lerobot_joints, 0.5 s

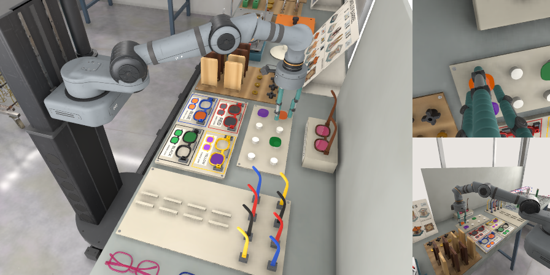R joints -6 -18 69 37 -27 89 -33, 686 230 28, 1 -1 -100, 53 -85 1, 45. Torso joints 729. Camera 657 -666 768, -20 67 -72, 96 28 0
{"j1.pos": -6.4, "j2.pos": -18.3, "j3.pos": 68.7, "j4.pos": 36.8, "j5.pos": -26.7, "j6.pos": 88.5, "j7.pos": -33.1, "grip.pos": 35, "t1.pos": 729.3}

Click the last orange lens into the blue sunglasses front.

{"j1.pos": 16.5, "j2.pos": -52.4, "j3.pos": 51.5, "j4.pos": 68.5, "j5.pos": -19.8, "j6.pos": 70.1, "j7.pos": -14.7, "grip.pos": 33, "t1.pos": 730.8}
